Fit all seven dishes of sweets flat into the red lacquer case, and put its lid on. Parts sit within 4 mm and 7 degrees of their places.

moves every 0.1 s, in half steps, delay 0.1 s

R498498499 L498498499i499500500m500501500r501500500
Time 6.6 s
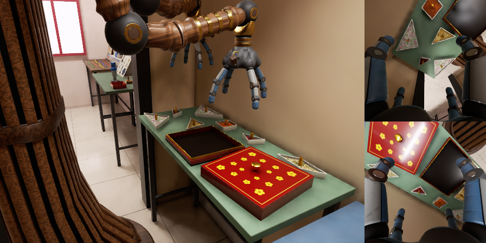C521 R552562464500600500470500595196t500390679i609500679m500609679r391500679e463506411 L513544567500600500530500405195t500610679i610500679m500390679r390500679e466478473

R501498496t500506500i494500500m500494500r506500500 L498498501500502500500t500494500i494500500m500506500r506500500
R507498489t500512500i489500500m500489500r511500500 L497500503500506500500t500488500i488500500m500512500r512500500
R525496469t500511500i489500500m500489500r511500500 L493500511500516500500t500489500i488500500m500512500r512500500
R548496442500498500500t500508500i489500500m500489500r511500500 L492498523500528500500t500491500i489500500m500511500r511500500
R568494423t500505500i489500500m500489500r511500500 L491498529500534500500t500494500i489500500m500511500r511500500
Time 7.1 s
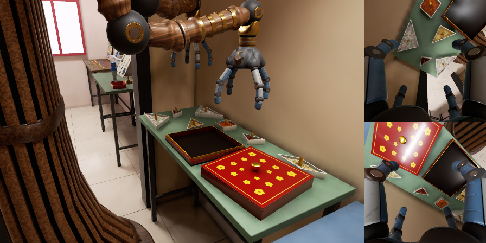C521 R556562459500600500470500595176t500402679i598500679m500598679r402500679e464505411 L512544569500600500521500402175t500598679i597500679m500403679r403500679e466479475

R578496409500498500500t500505500i489500500m500489500r511500500 L491500529500536500500t500495500i489500500m500511500r511500500
R578494409501498498500t500506500i489500500m500489500r511500500 L492500523501530498500t500494500i489500500m500511500r511500500
R569494419501498498500t500507500i489500500m500489500r511500500 L495498513501516498500t500493500i489500500m500511500r511500500
R549494440t500508500i489500500m500489500r511500500 L495498505500506500500t500492500i489500500m500511500r511500500
R526496465t500508500i489500500m500489500r511500500 L496498501500502500500t500492500i489500500m500511500r512500500
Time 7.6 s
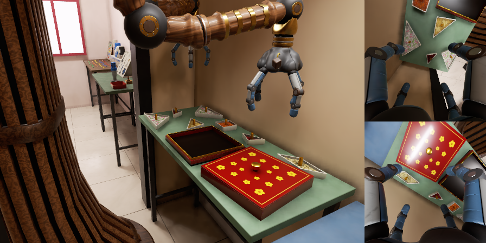C521 R578561434499600501467499595146t500413679i579500679m500579679r421500679e477501407 L511544575499600500496500400145t500586679i579500679m500421679r421500679e463484482

R510496486t500509500i489500500m500489500r511500500 Lt500491500i488500500m500512500r512500500
Rt500509500i489500500m500489500r511500500 Lt500491500i488500500m500512500r512500500
Rt500509500i488500500m500488500r512500500 Lt500491500i488500500m500512500r512500500
Rt500509500i488500500m500488500r512500500 Lt500491500i488500500m500512500r512500500
Rt500510500i488500500m500488500r512500500 Lt500490500i488500500m500512500r512500500
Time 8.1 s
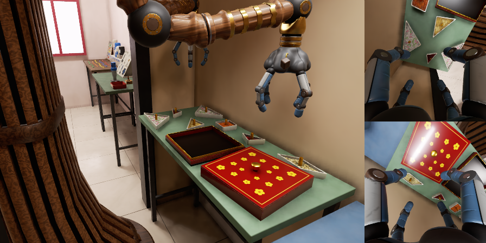C521 R579560433500600500468500595115t500427679i562500679m500562679r438500679e478500407 L511544575500600500495500400113t500572679i561500679m500439679r439500679e463484482

Rt500511500i487500500m500487500r513500500 Lt500488500i488500500m500512500r512500500
R496498499t500512500i487500500m500487500r513500500 Lt500488500i487500500m500513500r513500500
Rt500512500i487500500m500487500r513500500 L496498499t500488500i487500500m500513500r513500500
Rt500513500i487500500m500487500r513500500 Lt500487500i487500500m500513500r513500500
R496498501t500513499i487500499m500487499r513500499 Lt500487500i487500500m500513500r513500500
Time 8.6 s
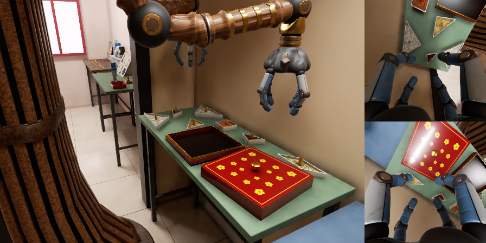C521 R579560433500600500468500595078t500446679i543500679m500543679r457500679e478500407 L511544575500600500495500400076t500553679i542500679m500458679r458500679e463484482

Rt500513499i486500499m500487499r514500499 Lt500487500i487500500m500513500r513500500
Rt500513500i487500500m500487500r513500500 Lt500487499i487500499m500513499r513500499
Rt500512500i488500500m500488500r512500500 Lt500487499i486500499m500514499r514500499
Rt500512500i490500500m500489500r510500500 Lt500487500i494500500m500506500r506500500
R498504499t500512500m500494500e507504504 L496506499t500489500i495500500m500505500r505500500e507502504
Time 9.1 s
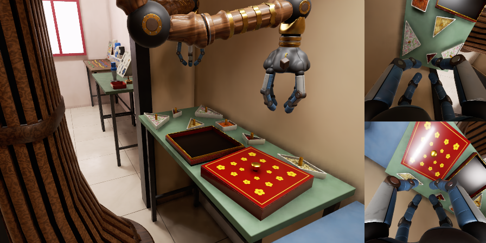C521 R579560433500600500468500595039t500466679i525500679m500525679r475500679e478501407 L511544575500600500495500400036t500532679i524500679m500476679r476500679e463484482

R498516499t500512500m500496500e507516504 L496518499t500489500i497500500m500503500r503500500e507516504
R496530499t500502499i494500498m500494498r506500498e507530504 L498530499t500496498i489500496m500511496r511500496e505530503
R498542499t500508495i484500492m500484492r516500492e506536502 L498542499t500499500i498500500m500502500r502500500e503538505
R498550499t500502500i499500500m500499500r501500500e506538502 L498552499t500498499i497500498m500503498r503500498e500542506
R498546499t500508498i492500496m500492496r508500496e506538502 L498546499t500489495i488500493m500512493r512500493e503540505
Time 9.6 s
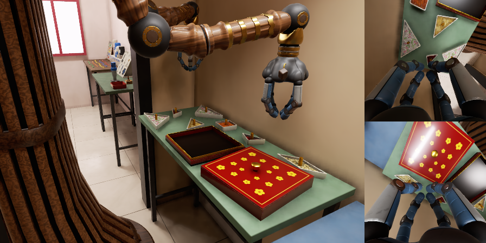C521 R579570432500600500468500595015t500479676i513500675m500513675r487500675e478509407 L511554575500600500496500400022t500523678i518500678m500482678r482500678e463493482

R498540501t500513494i486500491m500485490r514500491e506538502 L496540501t500482490i477500485m500523485r523500485e503538505
R498534499t500499502i506500503m500506503r494500503e508536502 L496536501t500501502i505500503m500495503r494500503e505538505
R496538499t500495504m500510505e508536502 L498540499t500503503i502499502m500499502r498499502e505538505
R498536501i510501505r490501505e508536502 L498536499t500506503i506499503m500495503r494499503e505536503
R498538501e508536502 L498538501t500503502i507500503m500494503r494500503e505538505
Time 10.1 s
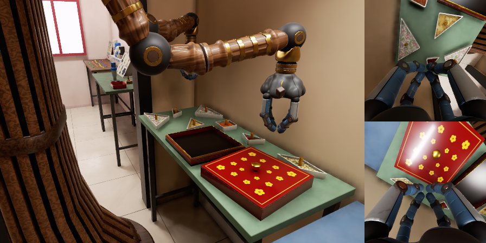C521 R579582433500600500468500595020t500480679i519500678m500519679r481500678e478520407 L510566575500600500495500400012t500518677i514500676m500486676r486500676e463504482

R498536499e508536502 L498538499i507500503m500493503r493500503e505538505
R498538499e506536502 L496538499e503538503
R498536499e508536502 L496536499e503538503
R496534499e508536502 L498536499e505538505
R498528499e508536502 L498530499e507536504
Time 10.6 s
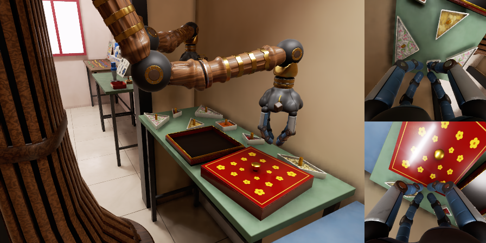C521 R579593432500600500468500595022t500479679i520500679m500521679r480500679e478531407 L511576575500600500495500400022t500521679i520500679m500480679r479500679e463515482

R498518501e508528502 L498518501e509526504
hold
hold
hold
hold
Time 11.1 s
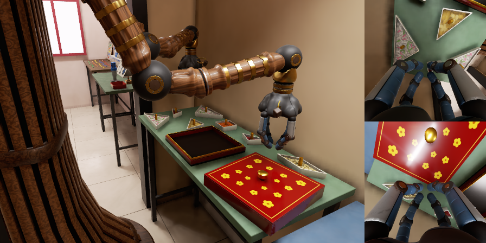C521 R579595433500600500468500595022t500479679i520500679m500521679r480500679e478535407 L510579575500600500495500400022t500521679i521500679m500480679r479500679e464519482

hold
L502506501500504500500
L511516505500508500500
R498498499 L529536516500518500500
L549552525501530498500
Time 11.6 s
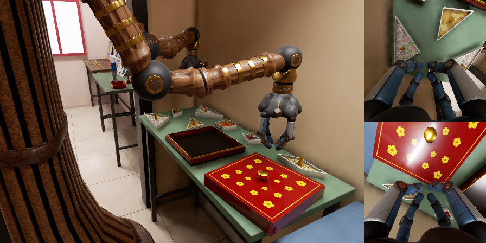C521 R579595433500600500468500595022t500479679i520500679m500521679r480500679e478535407 L514583576499600500488500401022t500521679i521500679m500480679r479500679e464519485

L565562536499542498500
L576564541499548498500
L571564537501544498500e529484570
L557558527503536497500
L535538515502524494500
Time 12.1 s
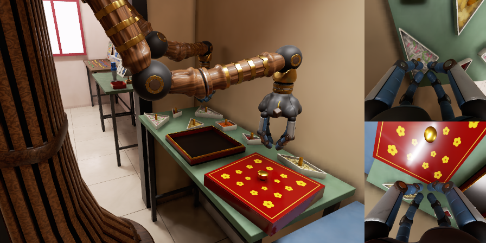C521 R579595433500600500468500595022t500479679i520500679m500521679r480500679e478535407 L533601586498600499451498413022t500521679i521500679m500479679r479500679e471517503

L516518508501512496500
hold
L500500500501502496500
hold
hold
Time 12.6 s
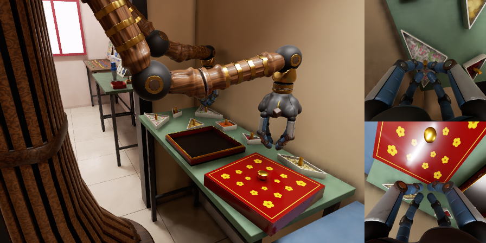C521 R579595433500600500468500595022t500479679i520500679m500521679r480500679e478535407 L535603587500600499446500416022t500521679i521500679m500479679r479500679e471517506

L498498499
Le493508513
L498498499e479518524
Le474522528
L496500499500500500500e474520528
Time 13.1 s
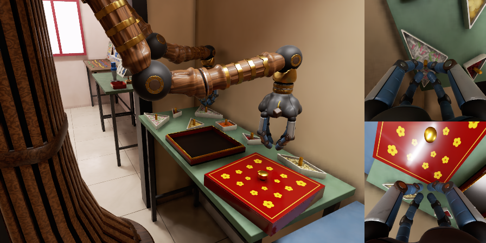C521 R579595433500600500468500595022t500479679i520500679m500521679r480500679e478535407 L536603587500600500446500416022t500521679i521500679m500479679r479500679e467520509

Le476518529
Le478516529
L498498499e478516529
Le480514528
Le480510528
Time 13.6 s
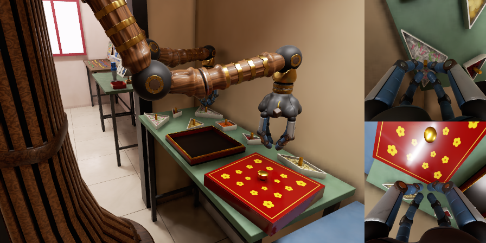C521 R579595433500600500468500595022t500479679i520500679m500521679r480500679e478535407 L535603587500600500446500416022t500521679i521500679m500479679r479500679e459526515

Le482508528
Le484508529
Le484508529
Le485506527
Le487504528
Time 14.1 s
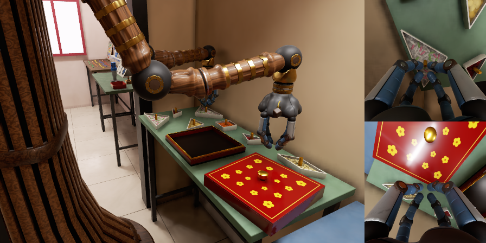C521 R579595433500600500468500595022t500479679i520500679m500521679r480500679e478535407 L535603587500600500446500416022t500521679i521500679m500479679r479500679e453529522

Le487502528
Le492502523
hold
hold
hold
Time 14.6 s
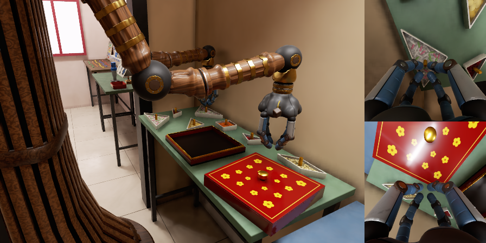C521 R579595433500600500468500595022t500479679i520500679m500521679r480500679e478535407 L535603587500600500446500416022t500521679i521500679m500479679r479500679e450531526

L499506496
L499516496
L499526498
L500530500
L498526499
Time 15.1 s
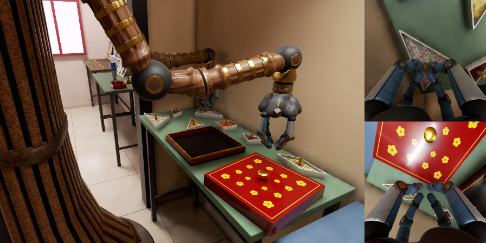C521 R579595433500600500468500595022t500479679i520500679m500521679r480500679e478535407 L536609586500600499446499416022t500521679i521500679m500479679r479500679e450530526

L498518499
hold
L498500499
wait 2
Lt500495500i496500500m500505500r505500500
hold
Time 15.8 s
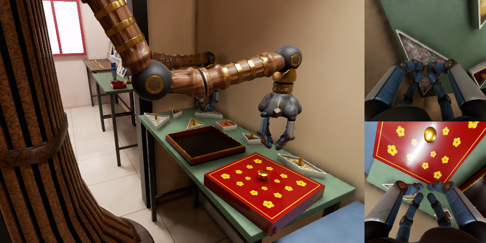C521 R579595433500600500468500595022t500479679i520500679m500521679r480500679e478535407 L536612587500600500446500416021t500521679i521500679m500479679r479500679e450530527

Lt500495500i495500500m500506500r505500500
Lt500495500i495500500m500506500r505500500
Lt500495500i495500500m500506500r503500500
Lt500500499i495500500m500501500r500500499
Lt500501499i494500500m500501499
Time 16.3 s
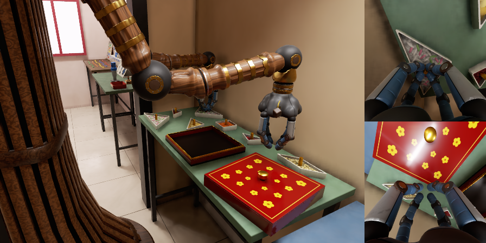C521 R579595433500600500468500595022t500479679i520500679m500521679r480500679e478535407 L535612587500600500446500416009t500514680i514500679m500486680r484500680e450530527

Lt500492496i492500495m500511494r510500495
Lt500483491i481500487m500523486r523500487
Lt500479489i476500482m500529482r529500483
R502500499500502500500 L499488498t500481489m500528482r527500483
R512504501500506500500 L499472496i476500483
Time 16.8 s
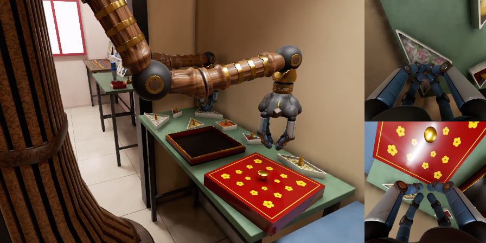C521 R579595433500600500468500595022t500479679i520500679m500521679r480500679e478535407 L535612587500600500446500416006t500513679i512500679m500487679r486500679e450530526

R538510504500520500500 L501446482t500479487i472500480m500531478r530501480
R573518507498538499500 L500416459t500477485i469500477m500534475r533501477
R589522507498546499500 L502416430t500475483i467500474m500537472r535501474
R591522507501546498500 L504440406
R579518506501542498500 L503466391499502502500m499537472
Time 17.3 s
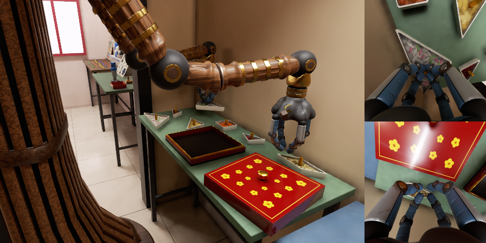C521 R596600435499600499497501600022t500479679i520500679m500521679r480500679e497523412 L536595575501600500446501416006t500513679i512500678m500487679r486500679e445534519

R551510503501528498500 L506482380
R525504500499516496500 L505494371
R506500500 L503498369498502501500
R498498499 L503496371
L505498369
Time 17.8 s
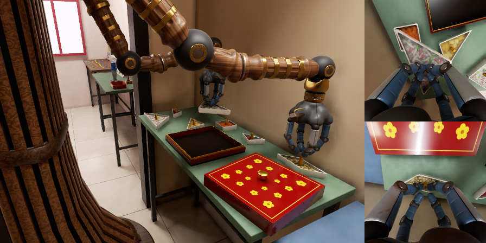C521 R606603435499600499516501599022t500479679i520500679m500521679r480500679e505516414 L538592541500600500445500417006t500512679i512500678m500487679r486500679e438538509

L507498370498502499500
L507498372
L504498373
L503500379
L502506397500502500500
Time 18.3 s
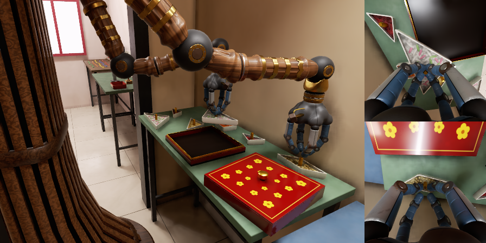C521 R606603435500600499516501599022t500479679i520500679m500521679r480500679e505517414 L540592505500600500444500417006t500512679i512500678m500487679r486500679e436538501

L502526430
L502538461
L498534485
L497522497
L498508501
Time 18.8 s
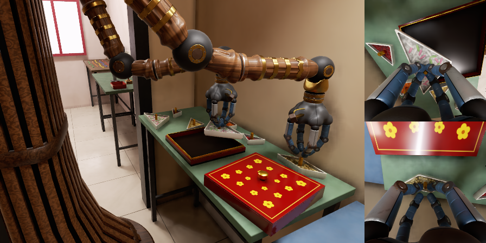C521 R606604435500600499516501599022t500479679i520500679m500521679r480500679e505517414 L540600491500600501443500418006t500512679i511500678m500487679r486500679e436538498

L498500501498500499500
hold
hold
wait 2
R498496501 L497496503
hold
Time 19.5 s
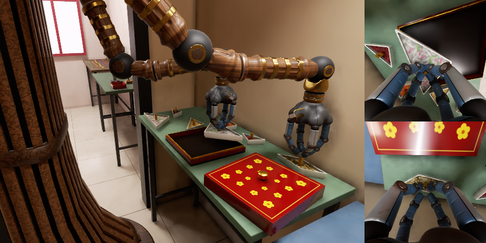C521 R606603435500600499516501599022t500479679i520500679m500521679r480500679e505517414 L541601491500600500443500418006t500512679i511500678m500487679r486500679e436538498

hold
R496496501
R496500501 L498498501502500501500
R496504501 L498502501503500503500
R498506501 L498504499
R497508503 L500506500
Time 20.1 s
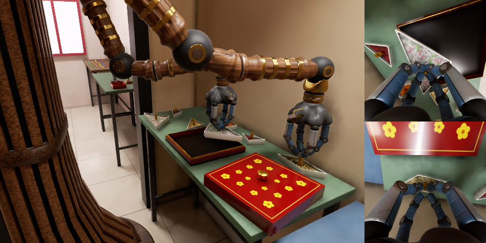C521 R606604435500600499516501599022t500479679i520500679m500521679r480500679e505516414 L540602492499600501443500418006t500512679i511500678m500487679r486500679e437538498

R495508503 L498506499
R495508503 L498506501
R496508501 L498506501
R498506501 L498506501
R498506499 L498506501
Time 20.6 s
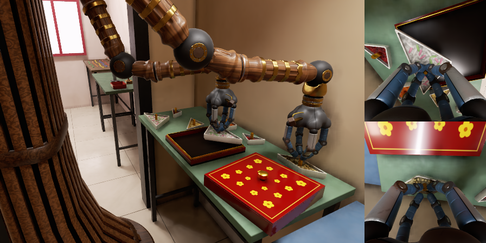C521 R606607436500600499516501599022t500479679i520500679m500521679r480500679e506516414 L541605492498600501443500418006t500512679i511500678m500487679r486500679e437538498

R496508499 L498506501
R496508501 L498506499
R498506501 L498506499
R498506501 L498506501
R496508501 L498506501
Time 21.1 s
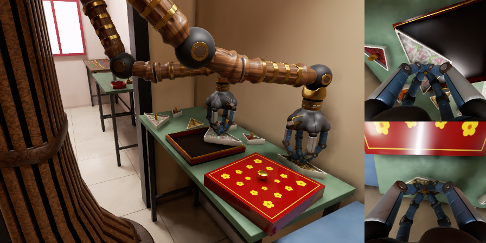C521 R606610436500600499516501599022t500479679i520500679m500521679r480500679e507515414 L541608492498600501443500418006t500512679i511500678m500487679r486500679e437538498

L498506501
L496506501
hold
hold
Rt500501500i499500500m500498500r501500500 L498498499t499478485i470501477m498534475r532501478
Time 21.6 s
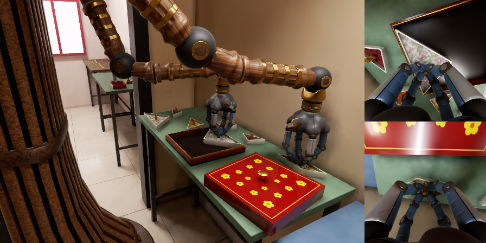C521 R606611436500600499516501599022t500479679i520500679m500521679r480500679e507515414 L540610492499600501443500418006t500512679i511500678m500487679r486500679e437538498

Rt500505500i495500500m500495500r505500500 Lt500490494i485500491m499517490r515501491
Rt500505500m500494500 Lt500501500i501500500m501500500r501500500
Rt500505500i494500500m500494500r506500500 Lt500501500m500499500r499500500
Rt500501500i494500500m500494500r506500500 L498500501t500501500i501500500m500499500r499500500
Ri494500499m500494499r504500499 Lt500501499i501500499m500498499r498500499
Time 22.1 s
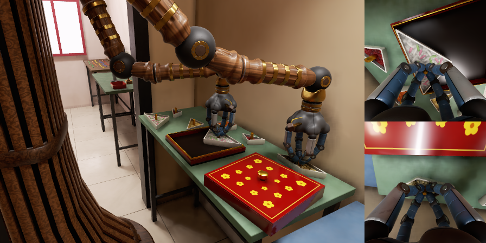C521 R606611436500600499516501599011t500484680i515500680m500514680r485500680e507515414 L540610492499600501443500418010t500515679i514500679m500485680r484500680e437538498

Rt500502498i497500498m500497498 Lt500503499i503500499m500497499r497500499
Rt500512493i484500490m500484490r517500490 Lt500507499i507500499m500493499r494500499
Rt500519489i475501483m500475483r526500483 Lt500505500i506500500r495500500
Ri474501483m500475483r527500482 Lm500496500r498500500
Ri475500483m500475483 Li502500501m500499500
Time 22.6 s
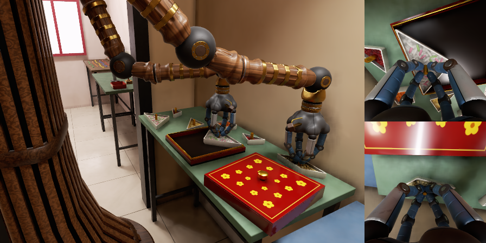C521 R606612436500600499516501599007t500486678i513500679m500512679r486500679e507515414 L541610492499600501443500418022t500521678i520500678m500479679r479500678e437538498

R496484501 L498486501
R493466502 L498468501
R481444508 L496460501
R463428515t500517490i474500483m500474483r527500482 L493460502
R444426523500498500500t500520488i471500480m500471480r530500479 L485466511
